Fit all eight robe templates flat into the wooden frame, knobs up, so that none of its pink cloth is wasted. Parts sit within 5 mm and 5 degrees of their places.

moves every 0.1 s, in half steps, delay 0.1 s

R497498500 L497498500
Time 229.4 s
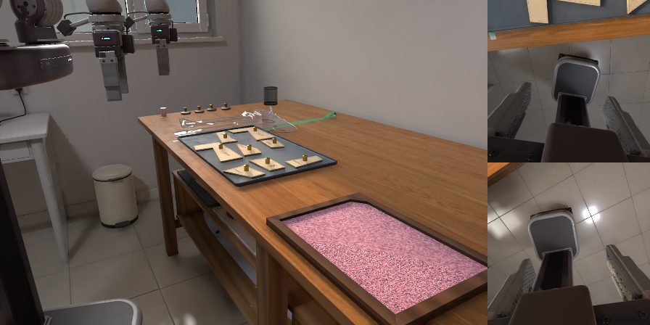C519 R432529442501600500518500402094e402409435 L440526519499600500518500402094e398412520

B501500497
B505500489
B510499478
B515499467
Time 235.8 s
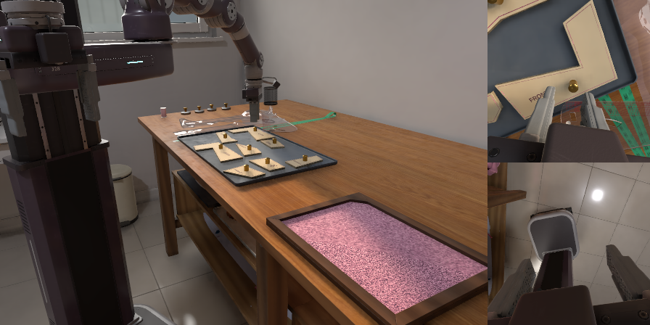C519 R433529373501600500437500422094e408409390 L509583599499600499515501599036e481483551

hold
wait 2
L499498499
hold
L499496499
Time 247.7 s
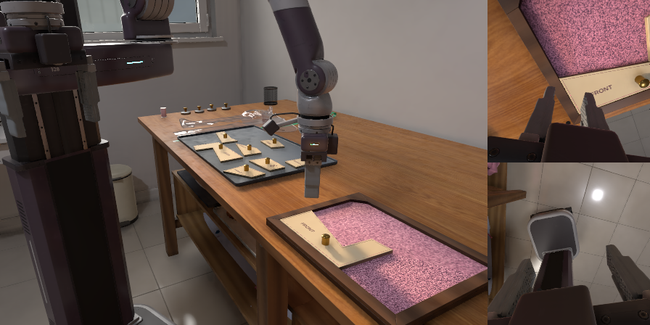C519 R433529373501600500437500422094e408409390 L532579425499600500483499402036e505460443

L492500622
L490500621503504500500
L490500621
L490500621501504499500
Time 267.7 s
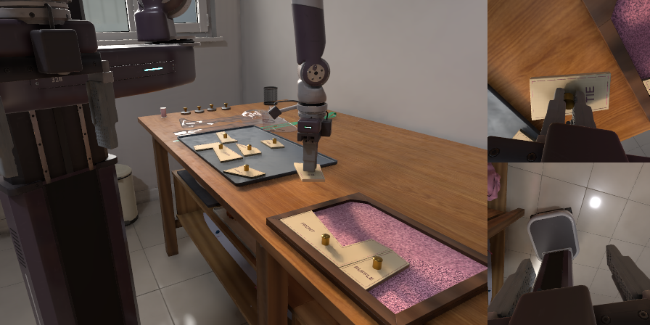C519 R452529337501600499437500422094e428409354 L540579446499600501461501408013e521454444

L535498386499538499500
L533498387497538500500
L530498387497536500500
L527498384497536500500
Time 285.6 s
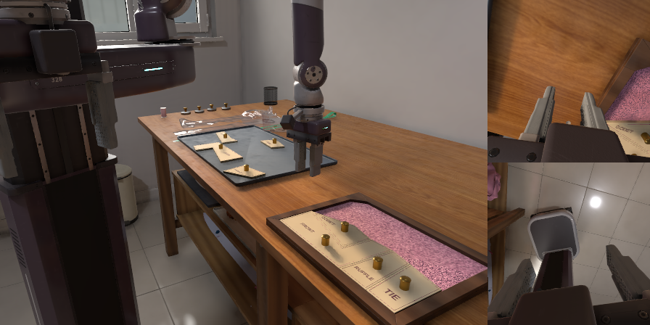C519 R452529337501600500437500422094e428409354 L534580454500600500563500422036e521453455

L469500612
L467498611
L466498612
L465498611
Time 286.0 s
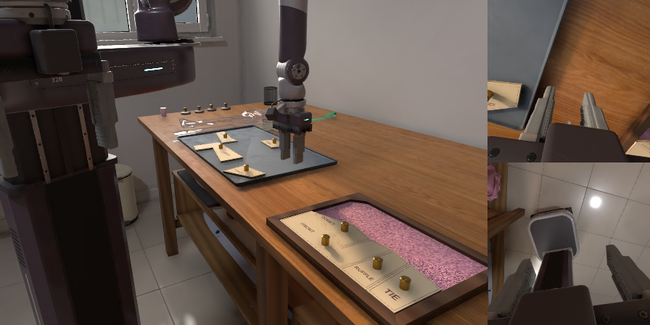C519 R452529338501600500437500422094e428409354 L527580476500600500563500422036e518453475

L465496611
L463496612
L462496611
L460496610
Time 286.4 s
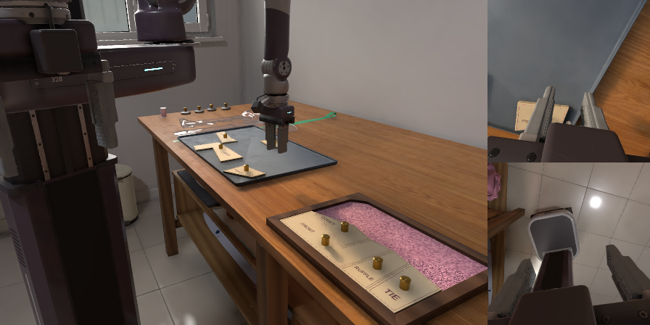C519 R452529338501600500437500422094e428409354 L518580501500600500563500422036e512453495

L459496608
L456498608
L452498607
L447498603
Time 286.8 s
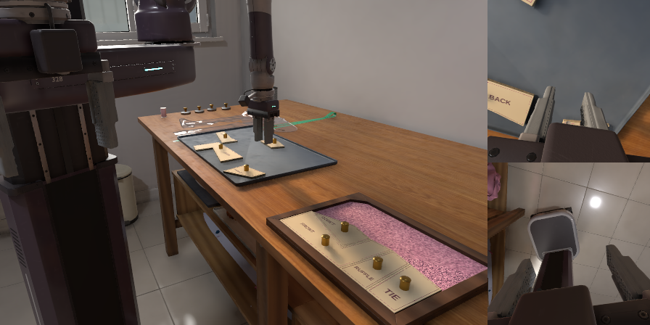C519 R452529338501600500437500422094e428409354 L511580520501600499563499422036e499454508

L447498603
L446498602
L446498602
L444498601503500503500
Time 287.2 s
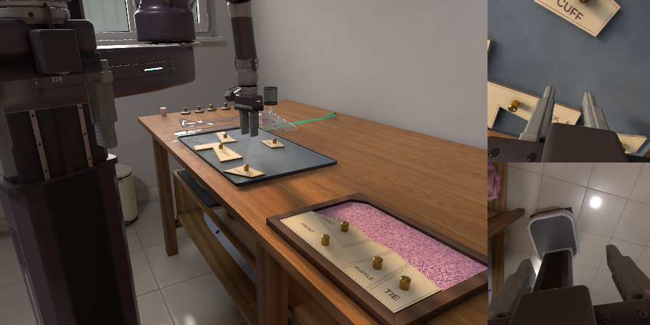C519 R452529338501600500437500422094e428409354 L500580541501600499563498422036e487458517

L444500601
L443500599
L444502598
L445506593
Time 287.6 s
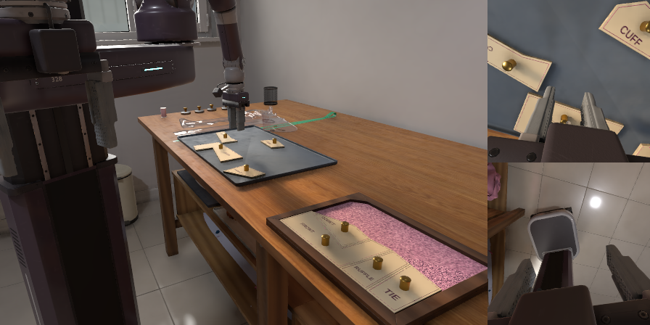C519 R452529338501600500437500422094e428408354 L489580562500600499562499422036e477467523

L456514576
L466520558
L480522534e482588478
L489520515
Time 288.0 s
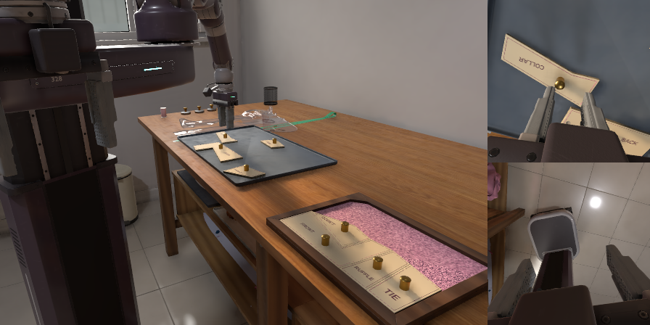C519 R452529338501600500437500422094e428408354 L480583576500600499563499422036e472482524

L496510502
hold
hold
hold
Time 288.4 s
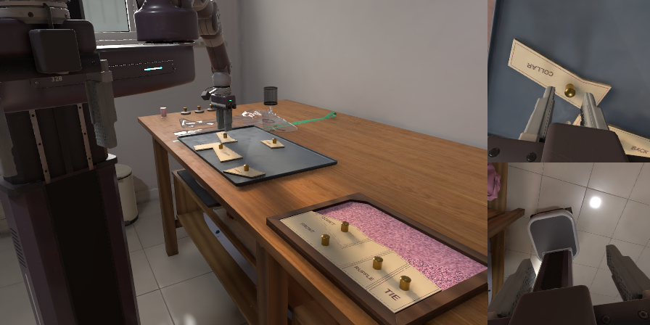C519 R452529338501600499437500422094e428408354 L480585577500600500563500422036e471487522

L500510497
L501520496
L501526496
L500526497
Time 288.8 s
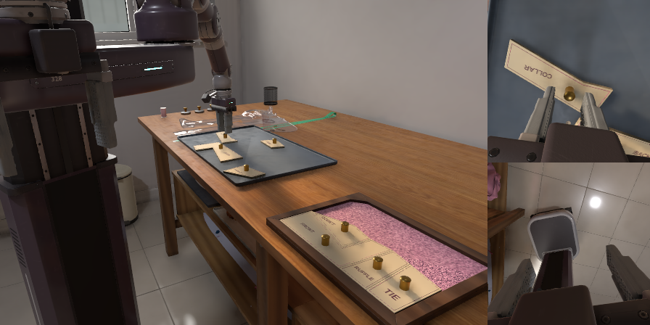C519 R452529338501600499437500422094e428408354 L480589577500600500563500422036e471490522

L499520499
Re501500499 L499512499e499510504
hold
hold
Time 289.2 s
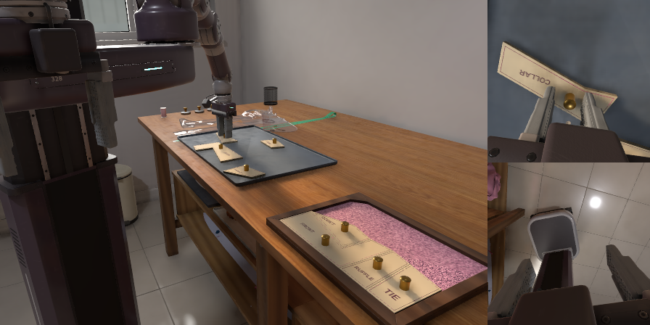C519 R452529338501600500437500422094e428408354 L480593577500600500563500422036e471493522

hold
L500498497500500500464
hold
hold
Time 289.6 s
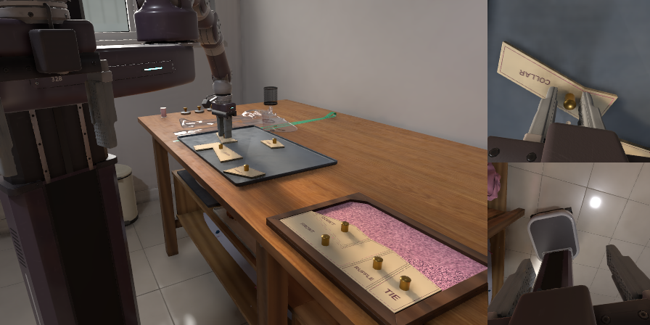C519 R452529338501600499437500422094e428408354 L480592577500600500563500422014e471493522

hold
hold
hold
hold
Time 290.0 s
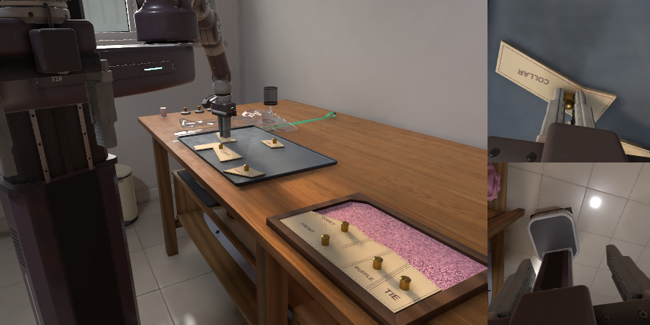C519 R452529338501600499437500422094e428408354 L480592577500600500563500422014e471493522

hold
hold
L501498496
hold
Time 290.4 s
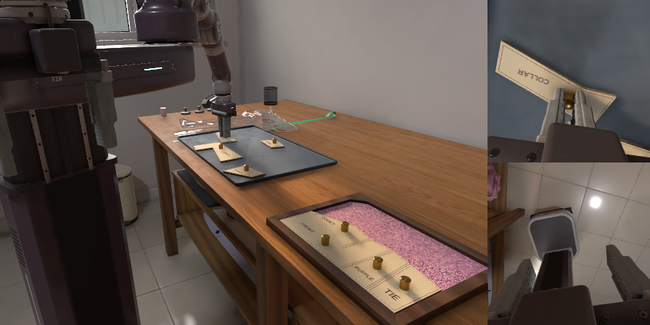C519 R452529338501600499437500422094e428408354 L480592577500600500563500422014e471493522

L500498497
hold
hold
hold
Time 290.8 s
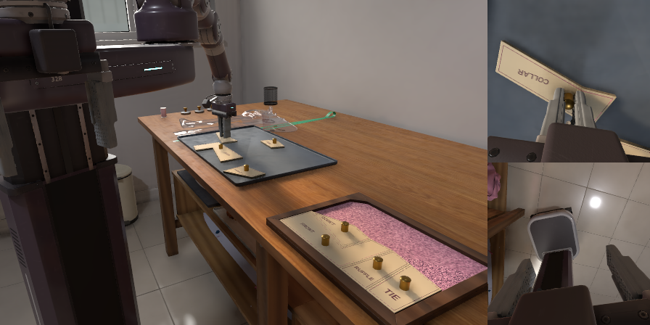C519 R452529338501600499437500422094e428408354 L480592577500600500563500422014e471493522

hold
hold
hold
L500480497
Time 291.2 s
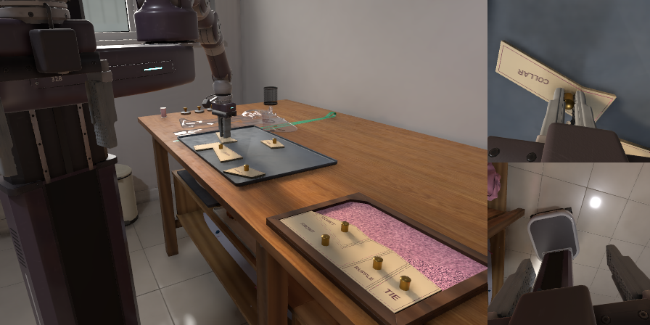C519 R452529338501600499437500422094e428408354 L480592577500600500563500422014e471493522

L501462493
L511444473
L523440445500502500500
L536450419500512500500
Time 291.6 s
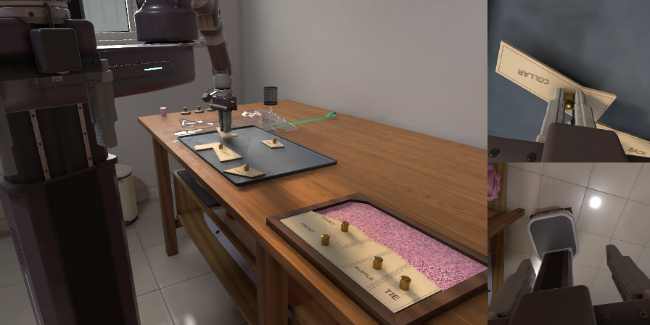C519 R452529338501600499437500422094e428408354 L482583572500600501562501422014e473478521

L543470402497522500500
L547486394497536500500
L548494393497546500500
L550498391499552501500
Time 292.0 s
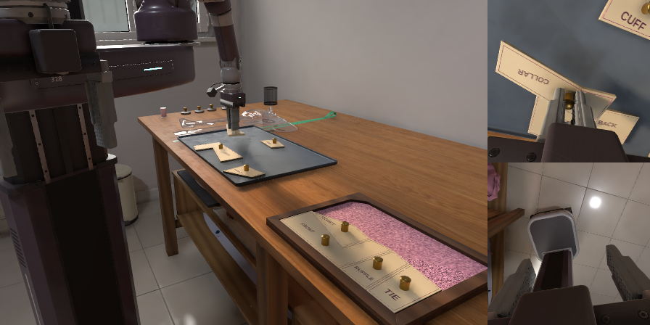C519 R452529338501600499437500422094e428408354 L491579552500600501542500409014e480463515

L548498390500552500500
L547498391499552499500
L548498393497552500500
L548500393497552500500
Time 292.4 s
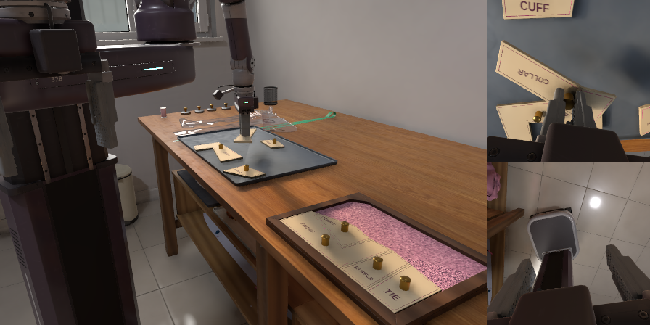C519 R452529338501600499437500422094e428408354 L501579530500600500507500400014e489457506

L548500393499554499500
L548500393499554499500
L547498391500552500500
L547498391500552500500
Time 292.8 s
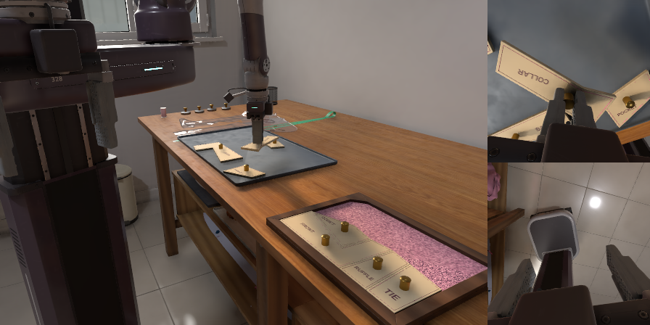C519 R452529338501600499437500422094e428408354 L511579508500600501470500405014e500454495

L548498393499554499500
L548500390497554500500
L547500391497552500500
L548498393500552500500
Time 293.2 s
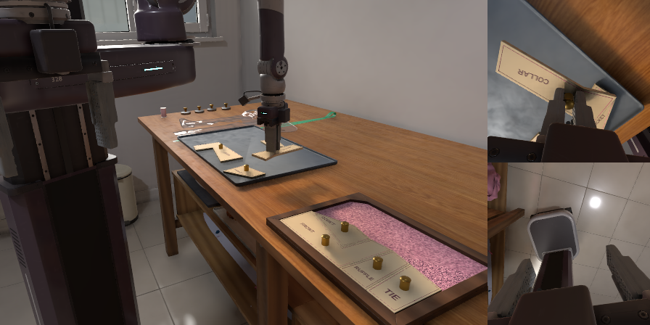C519 R452529338501600499437500422094e428408354 L521580486500600500437500422014e512453481

L548496393500552500500
L550496394500552500500
L548498393500554500500
L548498390499554499500
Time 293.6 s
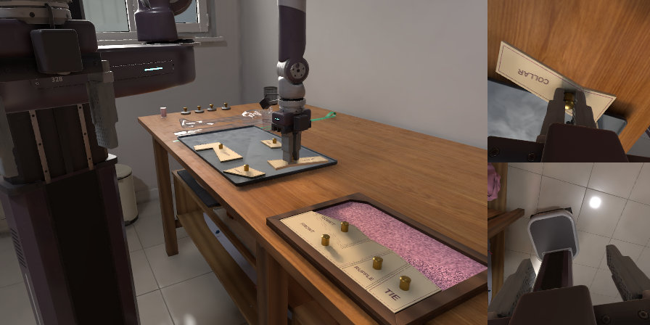C519 R452529338500600499437500422094e428408354 L531579465499600500413499451014e520453462

L548498390499552499500
L547498391499552499500
L548498393499554499500
L547498391499554499500
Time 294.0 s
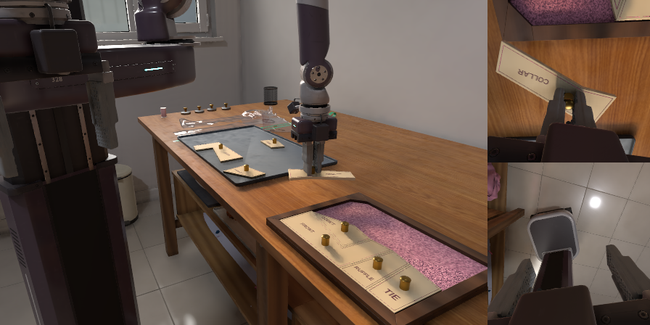C519 R452529337500600499437500422094e428408354 L541580443500600501401500486014e524454444

L547496391499552499500
L547496391497552500500
L547496391497552500500
L547498391499552499500
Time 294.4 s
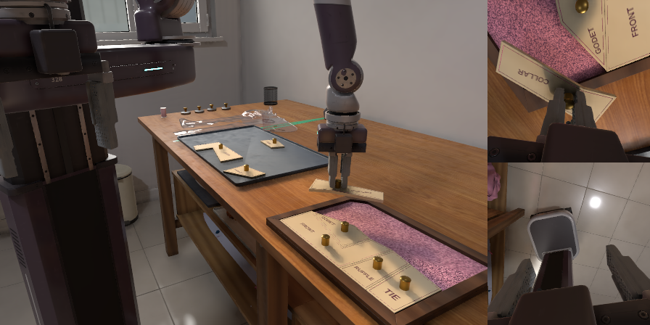C519 R452529337501600499437500422094e428408354 L551580421499600501403499523014e525457429

L546498393499554499500
L546498393499554499500
L547498394497552500500
L547502394499552499500
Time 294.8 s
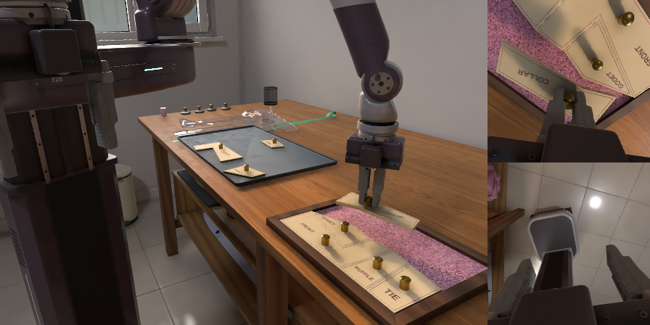C519 R452529337501600500437500422094e428408354 L561580400499600501418499557014e526464416

L545508400499550499500
L533520422497540497500
L523532448497528497500
L510532474
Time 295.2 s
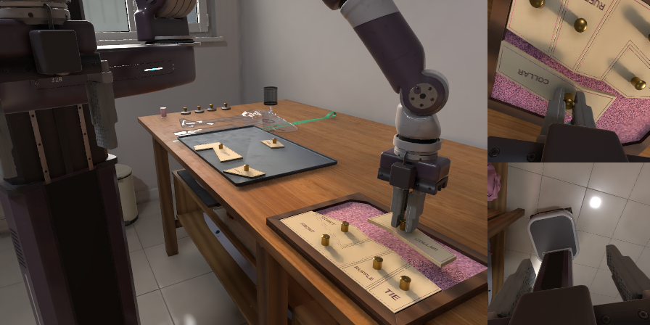C519 R452529337501600500437500422094e428408354 L568585383499600501439499579014e526477409

L502524491499504499500
hold
L499502501
hold
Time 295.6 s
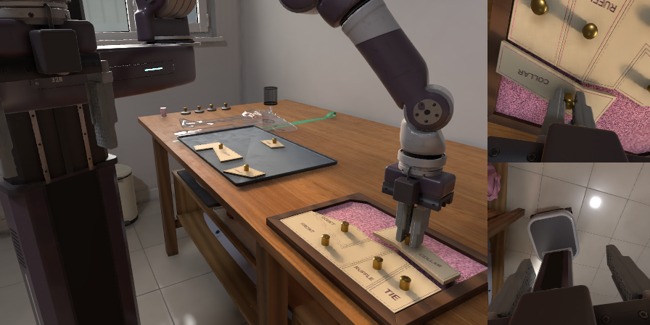C519 R452529337501600500437500422094e428408354 L569588383500600500439500579014e526481408

hold
hold
hold
hold
L497498503
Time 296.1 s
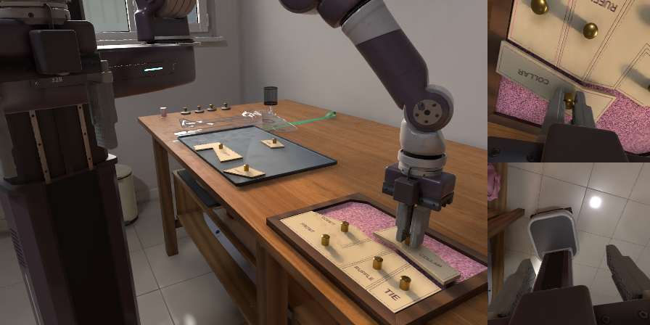C519 R452529337501600500437500422094e428408354 L569588383500600500439500579014e526481408

hold
hold
hold
hold
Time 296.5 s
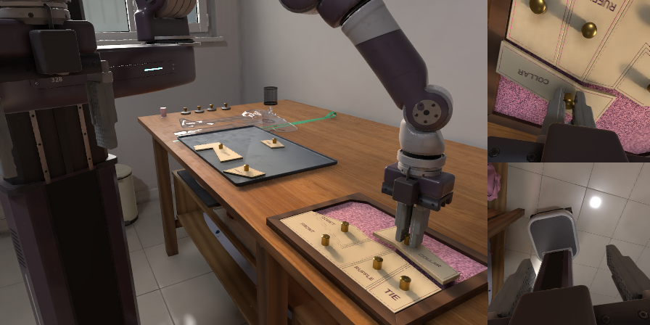C519 R452529337501600500437500422094e428408354 L569588383500600500439500579014e526481408

hold
hold
hold
hold
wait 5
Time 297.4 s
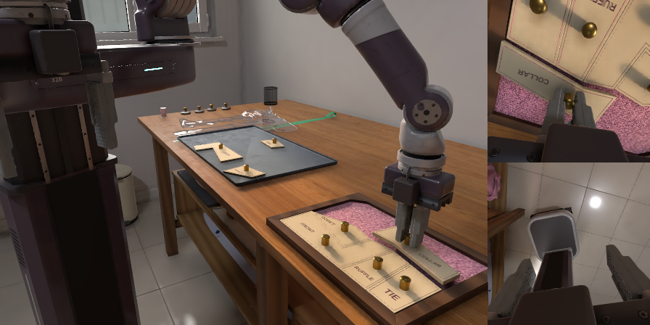C519 R452529337501600500437500422094e428408354 L569588383500600500439500579014e526481408

hold
hold
hold
L500498503
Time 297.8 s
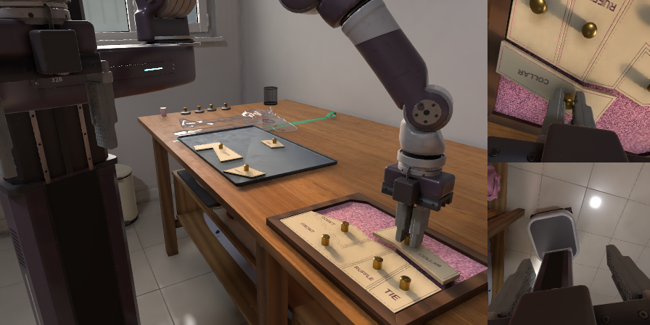C519 R452529337501600500437500422094e428408354 L569588383500600500439500579014e526481408

L502500504499500501500
L502502504
L497506503
L499508501
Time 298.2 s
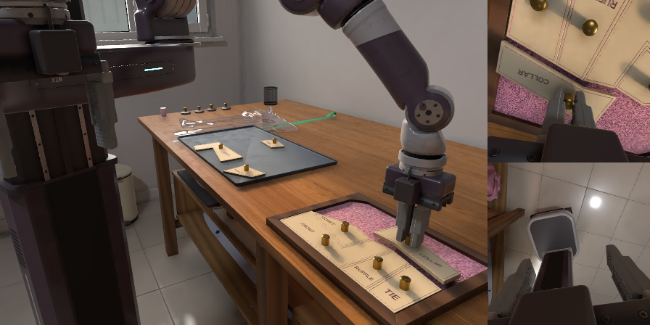C519 R452529337501600500437500422094e428408354 L569588383499600500439500579014e527482409

L497508500
L496504499500498500500
L494502497
L494500495
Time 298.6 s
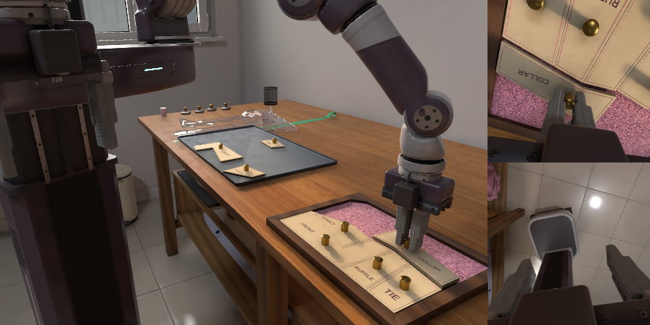C519 R452529337501600500437500422094e428408354 L569590383499600500438499579014e526484409

L494498495
L496500496
L496502499
L497502500
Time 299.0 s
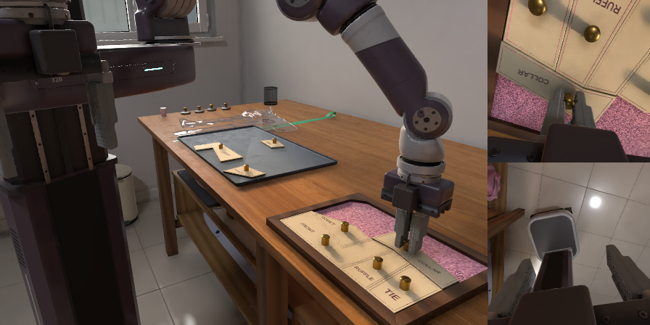C519 R452529337501600500437500422094e428408354 L568591382499600500438500578014e526484408

hold
hold
hold
hold
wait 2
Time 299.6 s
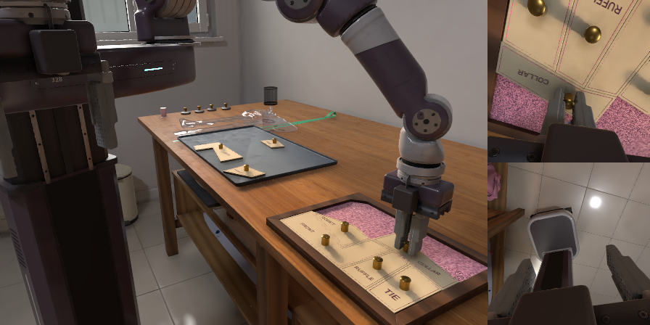C519 R452529337501600500437500422094e428408354 L568591382499600500438500579014e526484408

hold
hold
hold
hold
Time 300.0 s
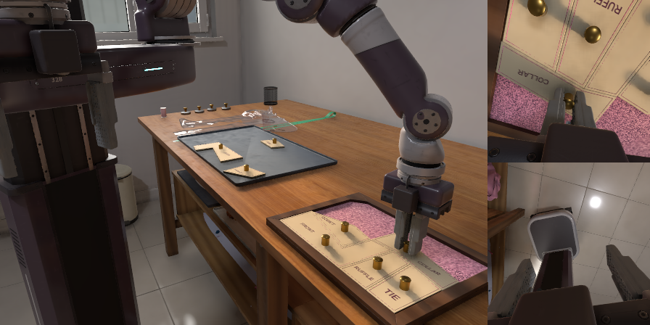C519 R452529337501600500437500422094e428408354 L568591382499600500438500579014e526484408

hold
hold
hold
hold
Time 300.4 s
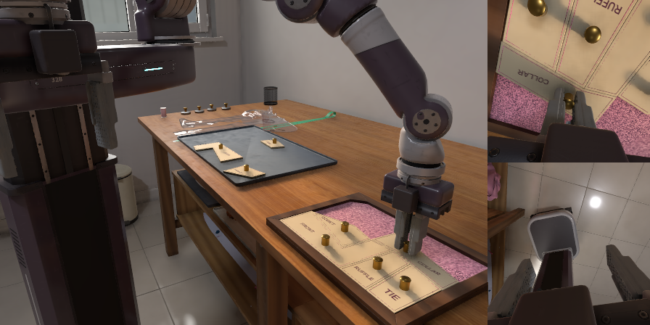C519 R452529337501600500437500422094e428408354 L568591382499600500438500579014e526484408

hold
L497498500500500500522
hold
hold
hold
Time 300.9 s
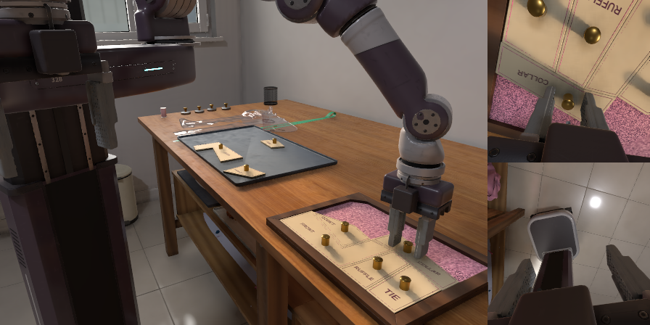C519 R452529337501600500437500422094e428408354 L568591382499600500438499579036e526484408

L499494501
L499478501
L496460510500498500500
L490448534500494500500
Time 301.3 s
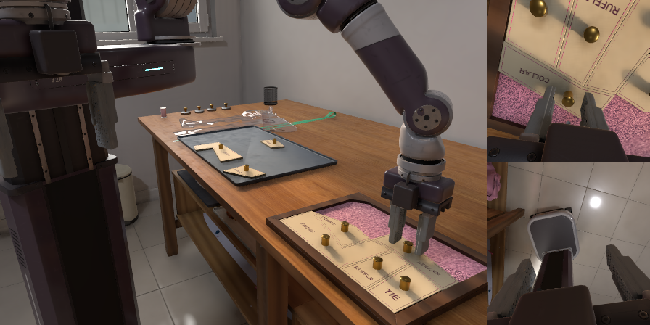C519 R452529337500600500437500422094e428408354 L568586384499600500437500578036e526480408

L482450565500490500500
L475464590500484500500
L471482606501480501500
L472494612501478501500
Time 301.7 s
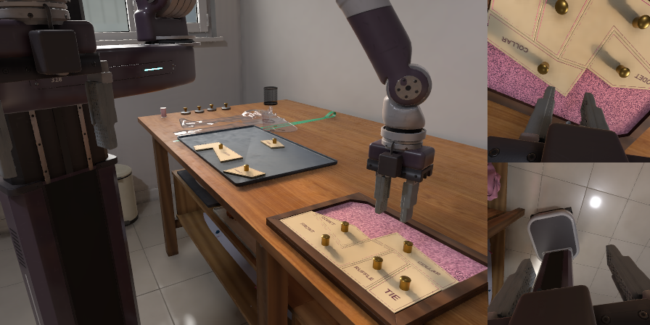C519 R452529337501600500437500422094e428408354 L564580399500600499430500571036e527466417

L472498612501478501500
L472500612501478501500
L470500613501478501500
L470498613501478501500
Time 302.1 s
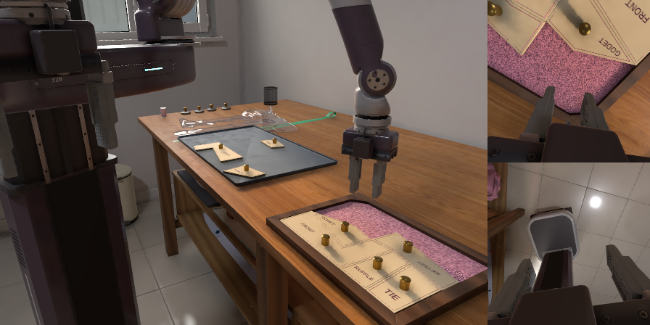C519 R452529337501600500437500422094e428408354 L558580422499600499420500560036e527460431

L470498613501478501500
L470500613503478500500
L469500612503478500500
L469498612503478500500
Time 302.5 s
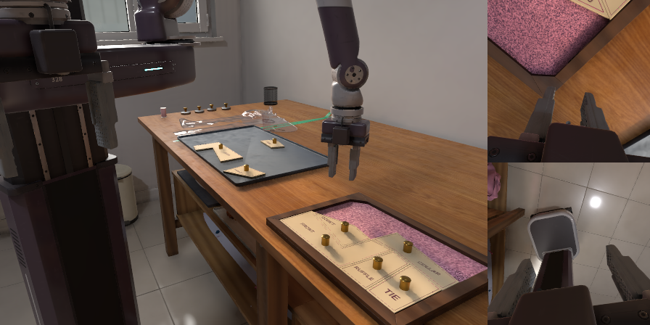C519 R452529337501600500437500422094e428408354 L553580445499600499411500546036e527457446

L470498613503478500500
L470500613501478501500
L470500613500478500500
L470498613503478500500
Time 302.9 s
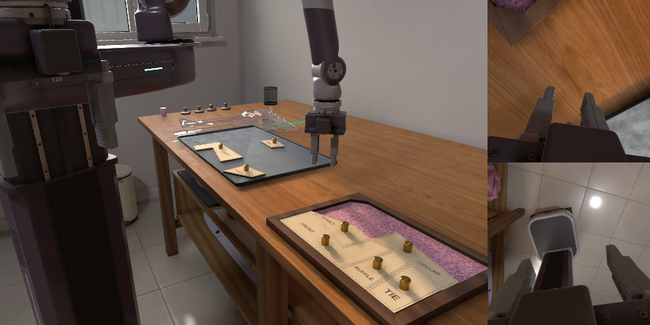C519 R452529337501600500437500422094e428408354 L547580468499600498405500532036e524456463

Re501500499 L469498612503478500500e470504575
L469498612503478500500
L469498612503478500500
L470498613503478500500
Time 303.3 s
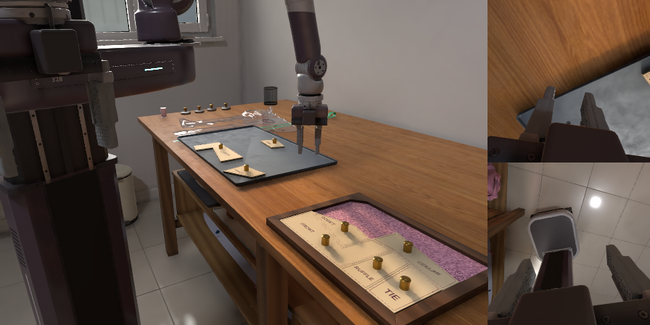C519 R452529338501600500437500422094e428408354 L541580490500600499401500517036e518457479

L470498613501478501500
L469498612501478501500
L470498613503478500500
L472498612503478500500
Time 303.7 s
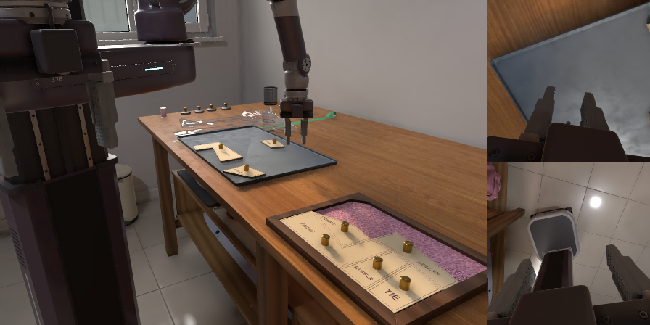C519 R452529338501600500437500422094e428408354 L536580513500600499400500501036e511460492

L470498611503478500500
L470498611503478500500
L470500611501478501500
L470502611501478501500
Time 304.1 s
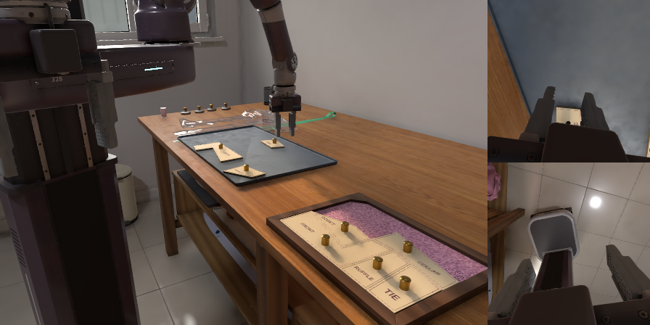C519 R452529338501600500437500422094e428408354 L530580536500600499401500485036e504466504

L473506602503478500500
L477516582503478500500
L483522560503480500500
L490522534503484500500
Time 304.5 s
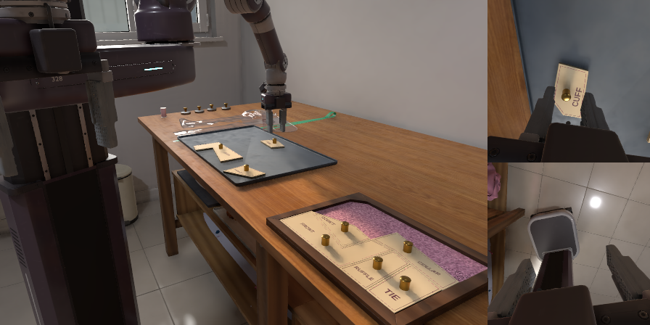C519 R452529338501600500437500422094e428408354 L525584554500600499405500469036e499477511

L495516514503490500500
L497510503
L497502500501498499500
L499498499
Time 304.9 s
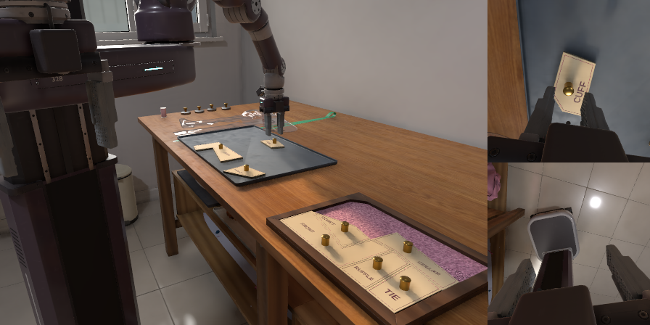C519 R452529338501600500437500422094e428408354 L525586555500600500406500466036e499480512

hold
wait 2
L500498497
hold
L500498497
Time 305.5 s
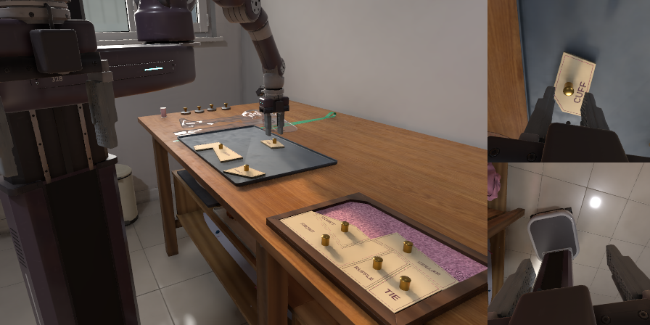C519 R452529338501600499437500422094e428408354 L525585555500600500406500466036e499480512

hold
hold
hold
hold
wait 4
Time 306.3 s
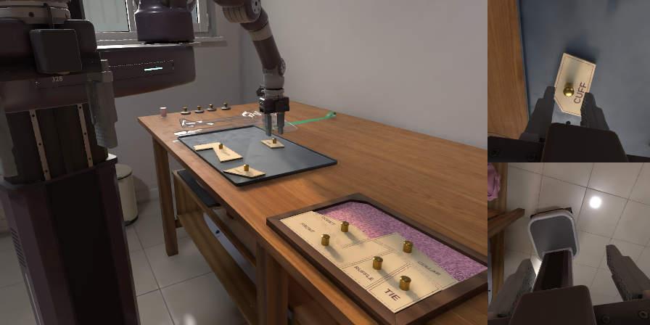C519 R452529338501600499437500422094e428408354 L525585555500600500406500466036e499480512

hold
hold
hold
hold
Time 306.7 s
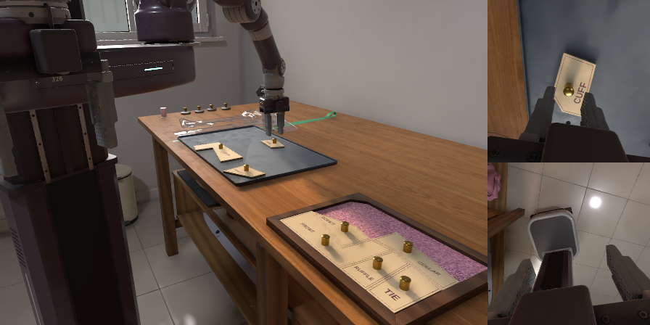C519 R452529338501600499437500422094e428408354 L525585555500600500406500466036e499480512

hold
hold
hold
hold
hold
